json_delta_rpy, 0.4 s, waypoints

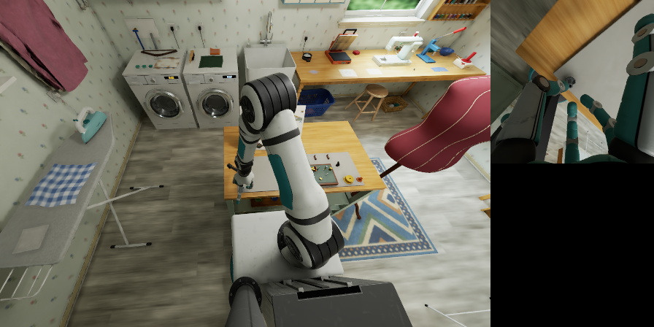R 408 160 71, 0 -1 -100, -7 -100 1, 29, tips 0 -23 146, 113 -37 129, 13 18 146, -13 18 147, -111 -36 131. Base. Camera 3 197 941, 53 -5 -84, -9 -100 1

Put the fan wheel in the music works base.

{"arm": {"position": {"x": -3.4, "y": 2.2, "z": -29.5}, "rotation": {"roll": 0.3, "pitch": -0.2, "yaw": 5.1}, "thumb": {"thumb_x": 0.0, "thumb_y": 0.9, "thumb_z": 0.1}, "index": {"index_x": -0.2, "index_y": 0.2, "index_z": -0.2}, "middle": {"middle_x": -0.8, "middle_y": -1.0, "middle_z": 0.0}, "ring": {"ring_x": 1.0, "ring_y": -1.0, "ring_z": 0.0}, "little": {"little_x": -2.2, "little_y": -0.5, "little_z": -2.4}}, "base": {"forward": 0.0, "left": 0.2, "turn_left": 0.0}}
